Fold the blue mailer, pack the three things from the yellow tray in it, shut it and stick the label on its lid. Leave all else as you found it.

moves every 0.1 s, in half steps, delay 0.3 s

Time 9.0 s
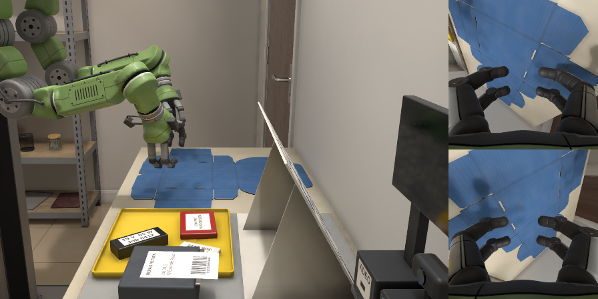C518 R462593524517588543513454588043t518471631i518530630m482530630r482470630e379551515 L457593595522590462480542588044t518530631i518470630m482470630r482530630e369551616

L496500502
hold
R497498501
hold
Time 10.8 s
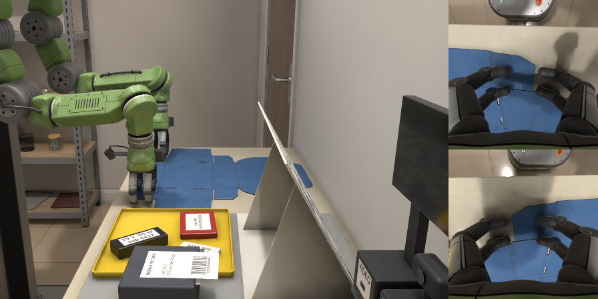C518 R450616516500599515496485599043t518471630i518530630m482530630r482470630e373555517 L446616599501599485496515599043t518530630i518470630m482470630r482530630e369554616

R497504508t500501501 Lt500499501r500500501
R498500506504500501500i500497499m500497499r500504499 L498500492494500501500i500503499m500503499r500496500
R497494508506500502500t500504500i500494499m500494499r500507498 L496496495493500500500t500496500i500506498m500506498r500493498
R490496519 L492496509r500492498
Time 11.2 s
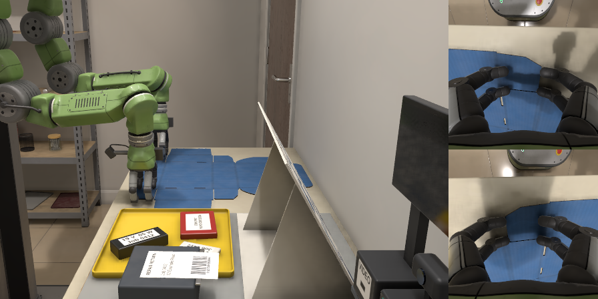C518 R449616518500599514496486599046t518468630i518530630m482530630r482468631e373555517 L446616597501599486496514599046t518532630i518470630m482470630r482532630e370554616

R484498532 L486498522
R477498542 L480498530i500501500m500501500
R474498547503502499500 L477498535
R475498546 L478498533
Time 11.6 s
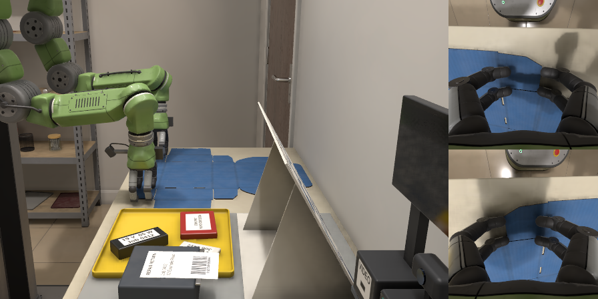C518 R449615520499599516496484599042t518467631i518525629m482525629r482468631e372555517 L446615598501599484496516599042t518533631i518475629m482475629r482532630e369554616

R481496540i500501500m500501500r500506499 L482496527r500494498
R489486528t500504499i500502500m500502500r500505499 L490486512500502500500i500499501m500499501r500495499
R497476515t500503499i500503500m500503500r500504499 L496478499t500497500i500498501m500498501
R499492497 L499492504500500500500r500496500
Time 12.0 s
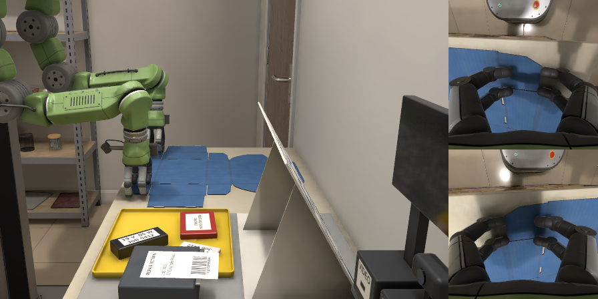C518 R444615527500599516497484599041t518467631i518524629m482524629r482468631e367554517 L442615605501599483496517599041t518533631i518476629m482476629r482532630e364554616

R499514483500500500500t500504498i500501500m500501500r500506498 L499512516502500501500r500496499
R498514484497500501500t500504499i500498499m500498499r500506498 L498512518t500497499i500501500m500501500r500496499
Rt500501500i500503501m500503501r500499501 Lt500499499i500496501m500496501r500501500
R498498499 L499500502
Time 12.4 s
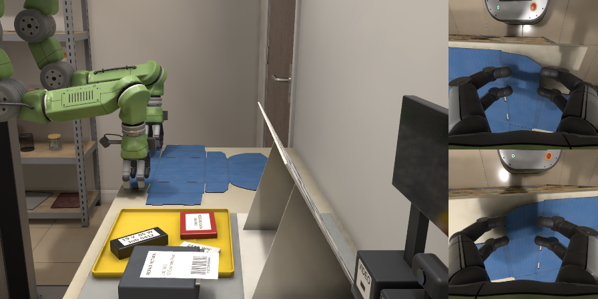C518 R443613530500599516497484599043t518468631i518526629m482526629r482469631e366554517 L440613608501599484497516599042t518532631i518474630m482474630r482531631e363553616

hold
hold
hold
L498498499
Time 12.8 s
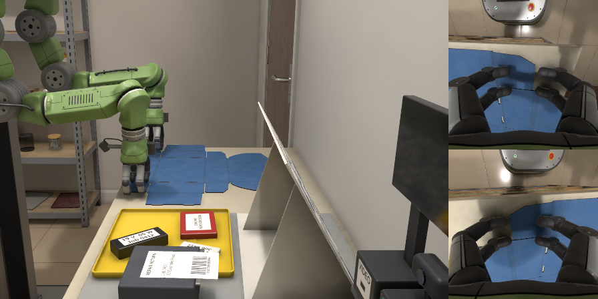C518 R443615528500599515497485599041t518471630i518528630m482528630r482471630e366554517 L440615610500599484497516599041t518529630i518472630m482472630r482529630e364553616

R497498501
L497498501
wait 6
R499506502 L498506496
R498514503 L497512493501498498500
R498510511 L499508487
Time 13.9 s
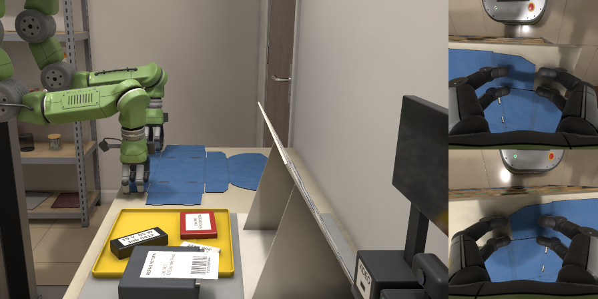C518 R443615528500599515497485599043t518470630i518529630m482529630r482470631e366554517 L440615610500599484497516599043t518529630i518471631m482471631r482530630e363553616

R496504517 L498504482t500501501
R498504513 L497504486
L498504492497500501500r500499501
R498498506504500501500 L497500493494500501500t500497501
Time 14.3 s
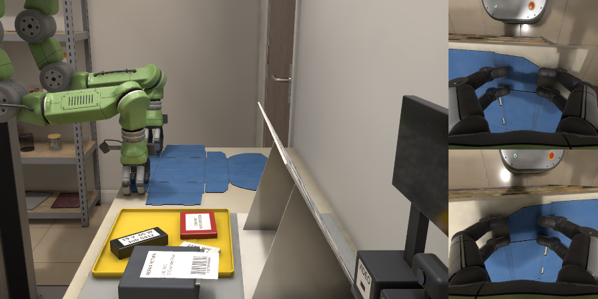C518 R443616529500599515497485599044t518470630i518529630m482529630r482470630e366554517 L440616609501599485496515599044t518530630i518470631m482471631r482530630e363553616

R498490506t500504500r500503500 L497492493
R498484506504500501500 L498484492496500499500t500495500r500496500
R499476509t500506499r500505499 L498478492t500494499
R498474511504500498500t500507498 L499474490496500499500t500492498r500494499
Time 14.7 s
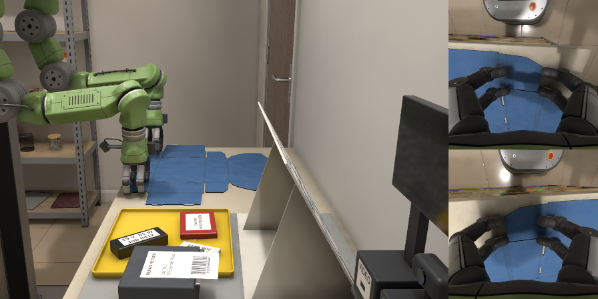C518 R443615530500599515497485599047t518466631i518529630m482529630r482467631e366554517 L440615608501599484496516599047t518534632i518470631m482471631r482533631e363553616

R497476512506500499500t500508498 L499476487
R498486511t500509498r500507498 L499486490496500499500t500491497r500493498
L498496492t500490496r500492498
R499502509t500510497r500507498 Lt500490496r500492498
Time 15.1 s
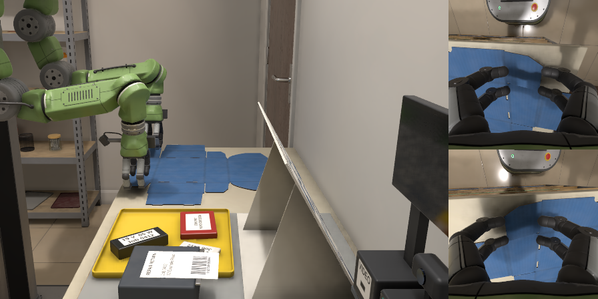C518 R443610531500599517497483598047t518466632i518529630m482529630r482467632e366553517 L440610607501599483497517598048t518534633i518470631m482471631r482533632e363553616

Rr500508498 Lt500490496r500492498
Rt500511497 Lt500490497
Lt500490497
Rt500511497r500508498 Lt500490497r500493499
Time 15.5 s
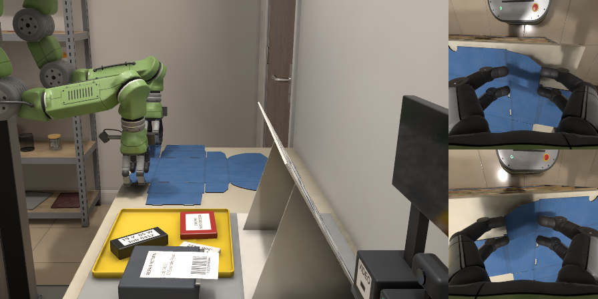C518 R443609531500598517497483598046t518467631i518529630m482529630r482468631e366553517 L440609607501598482497518598046t518533631i518470631m482471631r482532631e363552616

Lt500490497r500493499
Rt500511497 Lt500490497
Lt500489497
Rt500511498r500507499 Lr500493500
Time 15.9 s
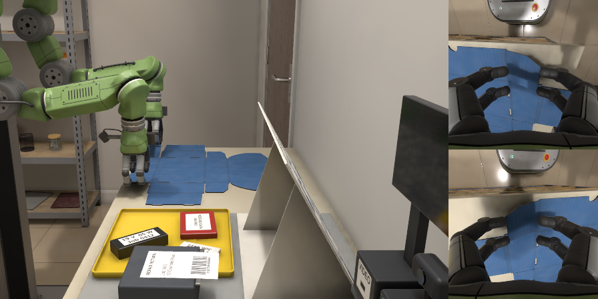C518 R443609531500599517496483598045t518469630i518529630m482529630r482469630e366553517 L440609607501598483497517598045t518531630i518470631m482471631r482530630e363552616

hold
Rt500511498r500507500 Lt500490498
Lt500490498
hold
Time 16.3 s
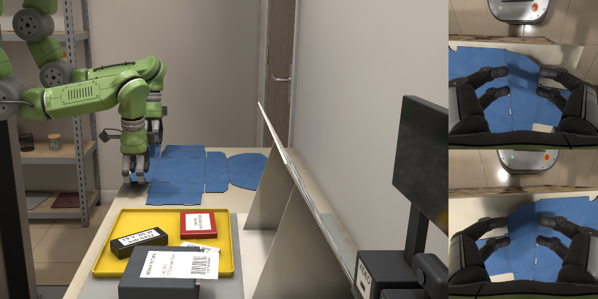C518 R443609531500599517496483598044t518469630i518529630m482529630r482470630e366553517 L440609607501598483497517598044t518530630i518470631m482471631r482530630e363552616

R498496518506500502500t500511498 L499496483494498501500r500494501
R499480528509500501500r500506500e500496500 L500480471490498501500e500504500
R497474537512500500500 L499472461488500500500t500489497
R498476544 L498476456490500501500r500495500
R498484547511502502500r500503501 L499486454489500502500r500497501
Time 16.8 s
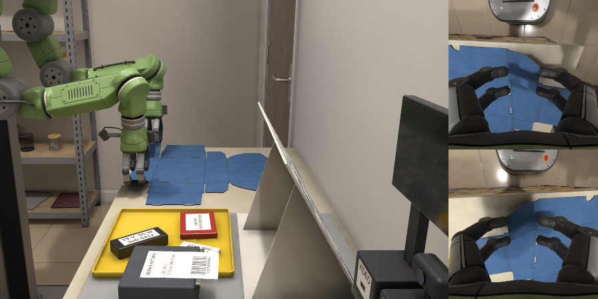C518 R443607531500598518496482598043t518470631i518529630m482529630r482471630e366553517 L440607606501598482496518598044t518531631i518470631m482471631r482530630e363552616

R498492544512502503500t500504501r500499503 L500494457489500502500t500495500r500501503
R497502537518500502500t500500502r500494504 L499502461483500501500t500500502r500506505
R496514531526500500500t500497503r500491505 L499512468474500500500t500503503r500509506
R497520529532500502500t500494504r500489506 L500520471466500501500t500506504r500512507
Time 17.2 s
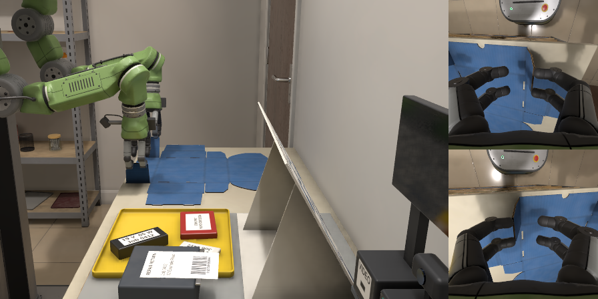C518 R442600539500597524497476597034t518479627i518529630m482529630r482480627e367551517 L440600598502597476497524597035t518521627i518470631m482470631r482521626e364551616

R497522534537500503500t500491506r500486507 L500524467463500502500t500508506r500515508
R504514538536500500500t500492503r500494501 L506514461465500499500t500507504r500507502
R500514540531500501500t500494502r500499499 L500514460471500497500t500506502r500501498
R496524538521500502500t500495501r500501498 L496524462479500498500t500505501
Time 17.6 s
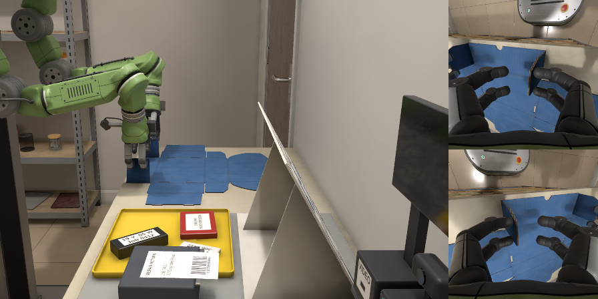C518 R442602548499589545497455589038t518475631i518529630m482529630r482471632e366552517 L440602589501589454497546589039t518525630i518470631m482470631r482529633e363552616

R496534536t500497500 L497534465r500498498
R495530526 L498530475t500502500
R498514511t500500499 L499514490t500501499
R499504502 Lt500500499
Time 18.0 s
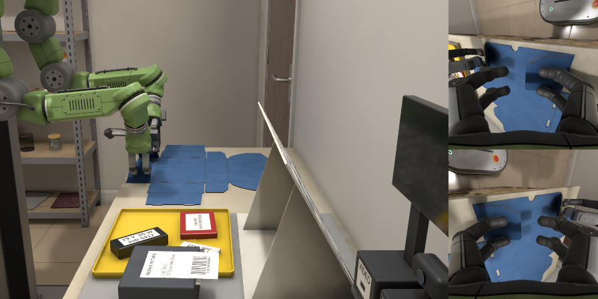C518 R442606556498581558497442581045t518469632i518529630m482529630r482470631e366553517 L441606582502581442497558581045t518531632i518470631m482470631r482531631e363553616

Rt500501499 L498504499
Rt500501500 Lt500499500
Rt500501500
Rt500502500
hold
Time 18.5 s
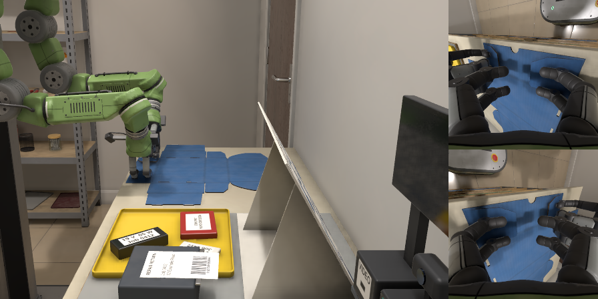C518 R442609558498582558497442582045t518468631i518529630m482529630r482470631e366554517 L441608579502582442497558582045t518532631i518470631m482470631r482530631e363554616

Lt500499501
hold
Lt500498501
Lt500498500
hold
Rt500502501
R514484497500500500500 L512486503500498500500
R538454489496500499500 L537456512503498499500
R558438481491500499500 L558438524507500500500
R565444473488500500500t500499500 L565442533512500500500
